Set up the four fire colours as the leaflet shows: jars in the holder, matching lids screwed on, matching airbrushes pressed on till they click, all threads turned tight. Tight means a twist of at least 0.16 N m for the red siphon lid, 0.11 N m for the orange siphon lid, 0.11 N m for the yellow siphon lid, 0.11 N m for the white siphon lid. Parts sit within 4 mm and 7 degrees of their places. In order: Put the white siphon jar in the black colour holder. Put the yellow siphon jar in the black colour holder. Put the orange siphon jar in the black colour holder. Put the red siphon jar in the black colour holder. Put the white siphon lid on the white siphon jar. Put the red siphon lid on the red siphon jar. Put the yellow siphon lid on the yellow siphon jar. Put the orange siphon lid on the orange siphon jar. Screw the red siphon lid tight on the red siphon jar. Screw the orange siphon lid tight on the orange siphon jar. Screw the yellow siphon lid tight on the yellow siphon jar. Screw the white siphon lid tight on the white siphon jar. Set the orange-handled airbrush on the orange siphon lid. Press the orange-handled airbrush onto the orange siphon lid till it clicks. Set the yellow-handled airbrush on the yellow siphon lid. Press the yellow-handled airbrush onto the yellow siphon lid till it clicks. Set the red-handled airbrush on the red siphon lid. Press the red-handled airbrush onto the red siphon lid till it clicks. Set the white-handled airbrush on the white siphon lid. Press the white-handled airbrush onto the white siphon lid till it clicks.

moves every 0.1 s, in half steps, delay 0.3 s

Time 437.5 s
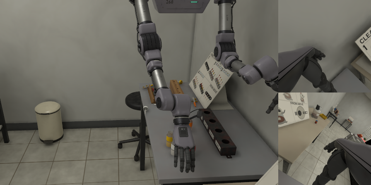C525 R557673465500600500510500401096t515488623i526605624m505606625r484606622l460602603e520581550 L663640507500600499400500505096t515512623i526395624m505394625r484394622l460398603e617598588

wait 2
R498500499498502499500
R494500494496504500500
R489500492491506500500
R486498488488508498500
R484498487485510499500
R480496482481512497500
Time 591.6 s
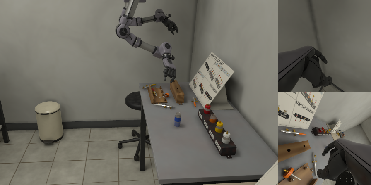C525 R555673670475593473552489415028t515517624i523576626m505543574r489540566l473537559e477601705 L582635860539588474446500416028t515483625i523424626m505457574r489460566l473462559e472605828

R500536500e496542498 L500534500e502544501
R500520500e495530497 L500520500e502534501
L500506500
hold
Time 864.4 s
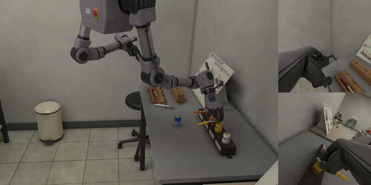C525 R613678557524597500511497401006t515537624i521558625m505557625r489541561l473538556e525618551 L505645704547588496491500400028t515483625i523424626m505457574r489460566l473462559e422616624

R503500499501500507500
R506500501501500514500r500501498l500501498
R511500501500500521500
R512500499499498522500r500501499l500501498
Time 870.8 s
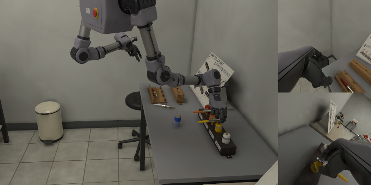C525 R614679557506600501515500401026t515526624i522568626m505567625r489540566l473537560e532617552 L505645704547588496491500400028t515483625i523424626m505457574r489460566l473462559e422616624

hold
hold
hold
hold
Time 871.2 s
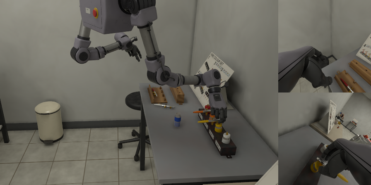C525 R614679557506600501515500401026t515526624i522568626m505567625r489540566l473537560e532617552 L505645704547588496491500400028t515483625i523424626m505457574r489460566l473462559e422616624

hold
hold
hold
hold
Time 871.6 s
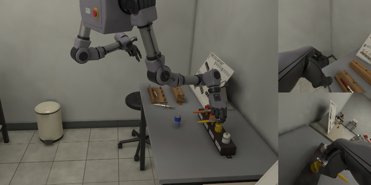C525 R614679557506600501515500401026t515526624i522568626m505567625r489540566l473537560e532617552 L505645704547588496491500400028t515483625i523424626m505457574r489460566l473462559e422616624

hold
hold
hold
hold
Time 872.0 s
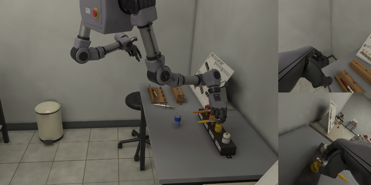C525 R614679557506600501515500401026t515526624i522568626m505567625r489540566l473537560e532617552 L505645704547588496491500400028t515483625i523424626m505457574r489460566l473462559e422616624

hold
hold
hold
hold
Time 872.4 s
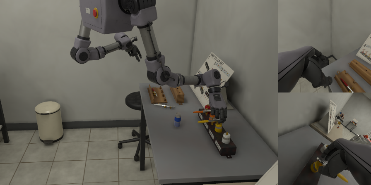C525 R614679557506600501515500401026t515526624i522568626m505567625r489540566l473537560e532617552 L505645704547588496491500400028t515483625i523424626m505457574r489460566l473462559e422616624

hold
hold
hold
hold
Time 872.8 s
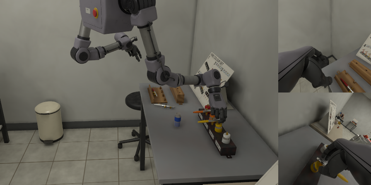C525 R614679557506600501515500401026t515526624i522568626m505567625r489540566l473537560e532617552 L505645704547588496491500400028t515483625i523424626m505457574r489460566l473462559e422616624

hold
hold
hold
hold
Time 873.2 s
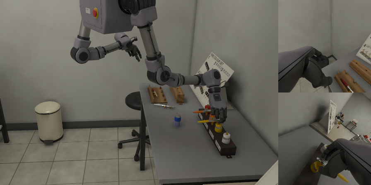C525 R614679557506600501515500401026t515526624i522568626m505567625r489540566l473537560e532617552 L505645704547588496491500400028t515483625i523424626m505457574r489460566l473462559e422616624

hold
hold
hold
hold
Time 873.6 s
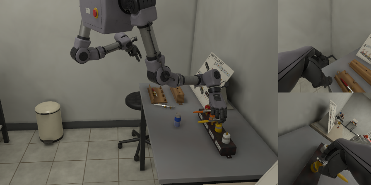C525 R614679557506600501515500401026t515526624i522568626m505567625r489540566l473537560e532617552 L505645704547588496491500400028t515483625i523424626m505457574r489460566l473462559e422616624

hold
hold
hold
hold
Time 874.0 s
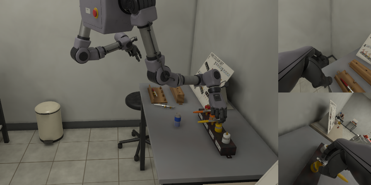C525 R614679557506600501515500401026t515526624i522568626m505567625r489540566l473537560e532617552 L505645704547588496491500400028t515483625i523424626m505457574r489460566l473462559e422616624

hold
hold
hold
hold
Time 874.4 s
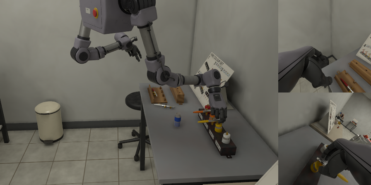C525 R614679557506600501515500401026t515526624i522568626m505567625r489540566l473537560e532617552 L505645704547588496491500400028t515483625i523424626m505457574r489460566l473462559e422616624

hold
hold
hold
hold
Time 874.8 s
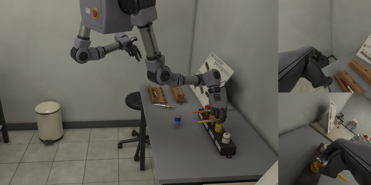C525 R614679557506600501515500401026t515526624i522568626m505567625r489540566l473537560e532617552 L505645704547588496491500400028t515483625i523424626m505457574r489460566l473462559e422616624

hold
hold
hold
hold
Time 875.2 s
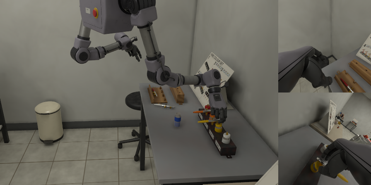C525 R614679557506600501515500401026t515526624i522568626m505567625r489540566l473537560e532617552 L505645704547588496491500400028t515483625i523424626m505457574r489460566l473462559e422616624

hold
hold
hold
hold
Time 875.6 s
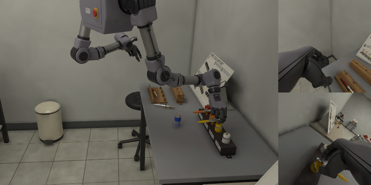C525 R614679557506600501515500401026t515526624i522568626m505567625r489540566l473537560e532617552 L505645704547588496491500400028t515483625i523424626m505457574r489460566l473462559e422616624

hold
hold
hold
hold
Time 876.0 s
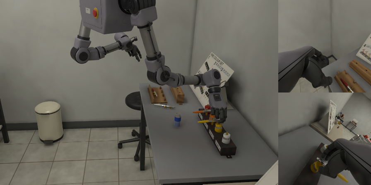C525 R614679557506600501515500401026t515526624i522568626m505567625r489540566l473537560e532617552 L505645704547588496491500400028t515483625i523424626m505457574r489460566l473462559e422616624

hold
hold
R500496500
R500476500
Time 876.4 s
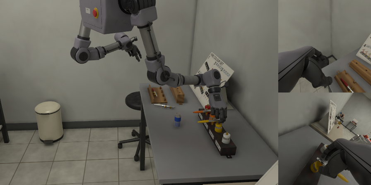C525 R614679557506600501515500401026t515526624i522568626m505567625r489540566l473537560e532617552 L505645704547588496491500400028t515483625i523424626m505457574r489460566l473462559e422616624

R498456499500498500500
R496452500502490501500
R488462501504482505500
R483476502505472507500
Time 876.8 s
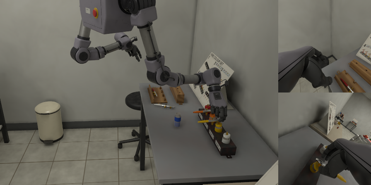C525 R614674557506600501516500401026t515526624i522568626m505567625r489540566l473537560e531617551 L505645704547588496491500400028t515483625i523424626m505457574r489460566l473462559e422616624

R480490503505466507500
R478498502505464507500
R478498502505464507500
R478498502505464507500
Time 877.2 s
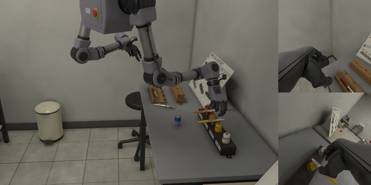C525 R610668558501600505533504406026t515526624i522568626m505567625r489540566l473537560e526618546 L505645704547588496491500400028t515483625i523424626m505457574r489460566l473462559e422616624

R478498504508464507500
R478500504507466508500
R478498502507464508500
R480498503507464508500
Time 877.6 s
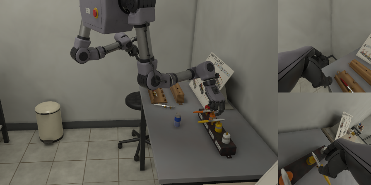C525 R605668558494599508557510418026t515526624i522568626m505567625r489540566l473537560e519619540 L505645704547588496491500400028t515483625i523424626m505457574r489460566l473462559e422616624

R478498502507464508500
R479500505505464507500
R479498505506464506500
R479498505508466507500
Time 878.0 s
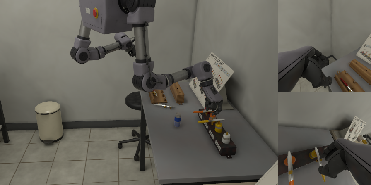C525 R600667559486598510575517436026t515526624i522568626m505567625r489540566l473537560e515619534 L505645704547588496491500400028t515483625i523424626m505457574r489460566l473462559e422616624

R478498502507466508500
R478498502507464508500
R478498504507464508500
R478498502507464508500
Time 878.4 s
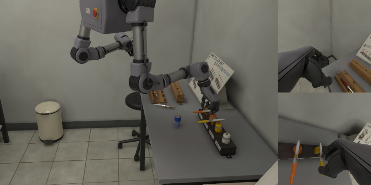C525 R596667560478597509588524458026t515526624i522568626m505567625r489540566l473537560e511618528 L505645704547588496491500400028t515483625i523424626m505457574r489460566l473462559e422616624

R479498505507464508500
R479498505505464507500
R479498505505464507500
R479500505507466508500
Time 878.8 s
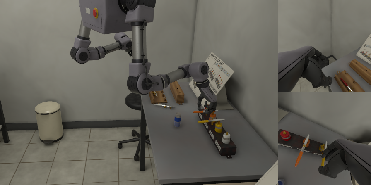C525 R591667560470595507594530484026t515526624i522568626m505567625r489540566l473537560e510616521 L505645704547588496491500400028t515483625i523424626m505457574r489460566l473462559e422616624

R480500503507470508500
R485498503504476505500
R489498503503482504500
hold
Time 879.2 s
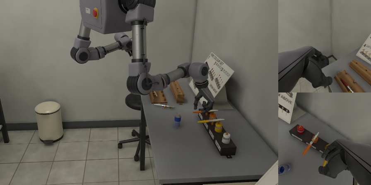C525 R586667561464593502593536509026t515526624i522568626m505567625r489540566l473537560e510614515 L505645704547588496491500400028t515483625i523424626m505457574r489460566l473462559e422616624

R498500499502498501500
hold
hold
hold
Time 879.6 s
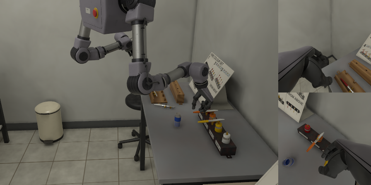C525 R585666562463593501591537517026t515526624i522568626m505567625r489540566l473537560e511613513 L505645704547588496491500400028t515483625i523424626m505457574r489460566l473462559e422616624

B501502501
B504507507
B509515517
B515525528
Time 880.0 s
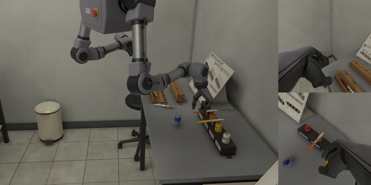C525 R585666562463593501591537517026t515526624i522568626m505567625r489540566l473537560e511613513 L505645704547588496491500400028t515483625i523424626m505457574r489460566l473462559e422616625

B521535537
B526543545
B529550552
B531555559
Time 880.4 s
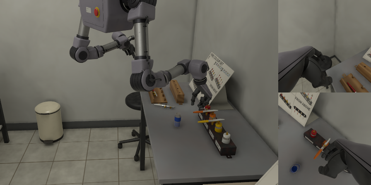C525 R585666581463593498590537524026t515526624i522568626m505567625r489540566l473537560e515613528 L496645717547588499499500400028t515483625i523424626m505457574r489460566l473462559e419616632

B533558562
B534560564
B533559562
B532557561
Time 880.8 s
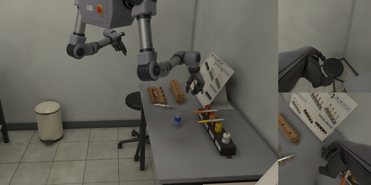C525 R581666626464593492585537538026t515526624i522568626m505567625r489540566l473537560e521613562 L470645746547588507515500401028t515483625i523424626m505457574r489460566l473462559e409616649

B529552556
B527548551
B523540543
B519532535
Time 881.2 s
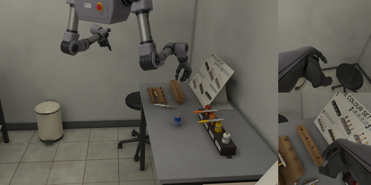C525 R569666673466593485577537553026t515526624i522568626m505567625r489540566l473537560e521613599 L439645771545588515532500405028t515483625i523424626m505457574r489460566l473462559e395616665

B513522524
B508513514
hold
hold
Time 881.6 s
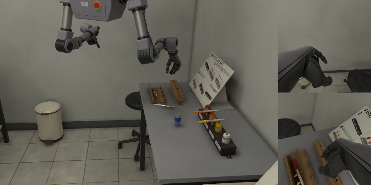C525 R557666700467593482571537561026t515526624i522568626m505567625r489540566l473537560e518613621 L417645783543588520542500409028t515483625i523424626m505457574r489460566l473462559e385616673

hold
hold
hold
hold
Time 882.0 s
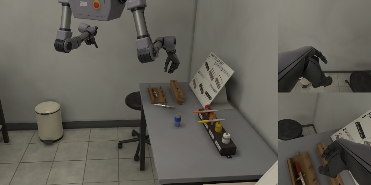C525 R557666701467593482570537561026t515526624i522568626m505567625r489540566l473537560e517613622 L416645783542588520543500410028t515483625i523424626m505457574r489460566l473462559e385616673

hold
hold
hold
hold
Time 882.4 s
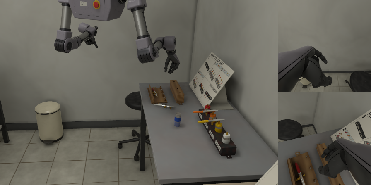C525 R557666701467593482570537561026t515526624i522568626m505567625r489540566l473537560e517613622 L416645784542588520543500410028t515483625i523424626m505457574r489460566l473462559e385616673

hold
hold
hold
hold
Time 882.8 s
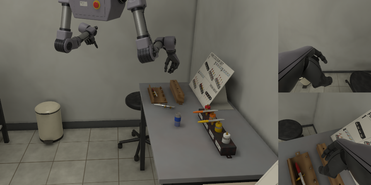C525 R557666701467593482570537561026t515526624i522568626m505567625r489540566l473537560e517613622 L416645784542588520543500410028t515483625i523424626m505457574r489460566l473462559e385616673

hold
hold
hold
hold
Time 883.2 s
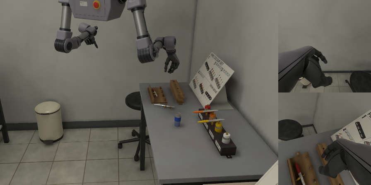C525 R557666701467593482570537561026t515526624i522568626m505567625r489540566l473537560e517613622 L416645784542588520543500410028t515483625i523424626m505457574r489460566l473462559e385616673

hold
Ri500501500
Rt500494501i501507501m500495497
Rt500482502i502520502m500482482
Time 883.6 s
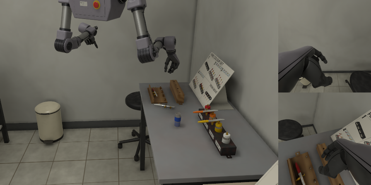C525 R557666701467593482570537561026t515526624i522568626m505567625r489540566l473537560e517613622 L416645784542588520543500410028t515483625i523424626m505457574r489460566l473462559e385616673

Rt501472501i503530500m500476463
Rt501471499i503529498m500482459
Rt501478497m500496471
Rt500488497m500499487
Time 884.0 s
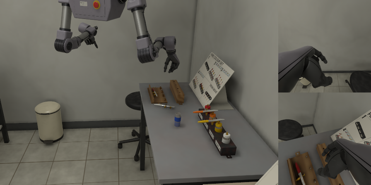C525 R557666701467593482570537561043t515510626i524587628m505549606r489540566l473537560e517613622 L416645784542588520543500410028t515483625i523424626m505457574r489460566l473462559e385616673

Rm500500495
Rm500500496
hold
R498504499501498498500t500507501i500494501
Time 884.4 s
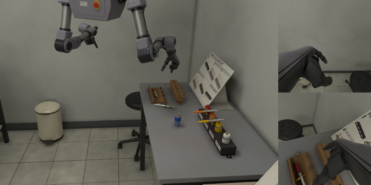C525 R557666701467593482570537561070t515489623i526604625m505543577r489540566l473537560e517613622 L416645784542588520543500410028t515483625i523424626m505457574r489460566l473462559e385616673

R493510496504492497500t500511501i499491501
R486520492506484497500t500513501i499489500
R479528489508476493500t500512500i499490500
R474534488512470491500t500511500i499490500
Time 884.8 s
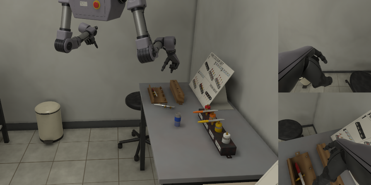C525 R556667701469593482569535563062t515494624i525599626m505544574r489540566l473537560e516613621 L416645784542588520543500410028t515483625i523424626m505457574r489460566l473462559e385616673

R473538488514468491500t500511500i499490500
R474538486514468491500t500511500i499489500
R474536486512468491500t500512500i499489500
R472538485512468491500t500510500i499489500
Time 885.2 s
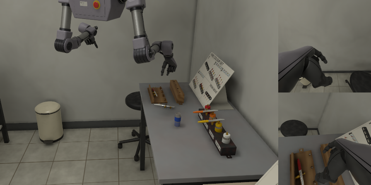C525 R551674699477596484556527578041t515508624i524586626m505544574r489540566l473537560e510612616 L416645784542588520543500410028t515483625i523424626m505457574r489460566l473462559e385616673

R474538486514470491500t500508500i499489500
R474538486514468491500t500507500i499489500
R474538486514468491500t500508500i500495500
R475538487514468491500t500502500i500496500
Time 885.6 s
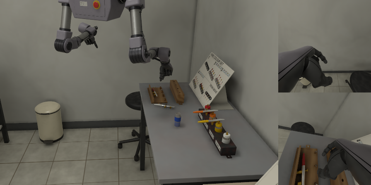C525 R546682696487598488538516591022t515521624i523572626m505544574r489540566l473537560e505610611 L416645784542588520543500410028t515483625i523424626m505457574r489460566l473462559e385616673

R475536487512470491500t500503500
R479532489511474492500t500502499i500495499
R484524491510480494500t500499500i500499500
R490516493506486497500t500499500i500499500
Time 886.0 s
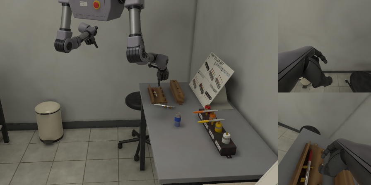C525 R541690693496600495516505599013t515526624i522565626m505544574r489540566l473537560e502609608 L416645784542588520543500410028t515483625i523424626m505457574r489460566l473462559e385616673

Rt500506499i500494498m500500499r500500499l500500499
R498502499t499500500i500501500m500499500r500500501l500501500
Ri500501500m500499500l500501500
Rt500499501i501504501m500500501r500500501l500500501
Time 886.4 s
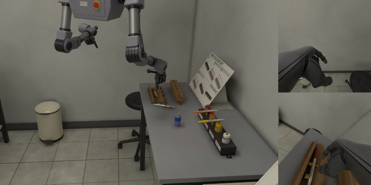C525 R539694692499600500506500600010t515527624i522562625m505544574r489540565l473537559e501608607 L416645784542588520543500410028t515483625i523424626m505457574r489460566l473462559e385616673

hold
Rl500499500
hold
hold
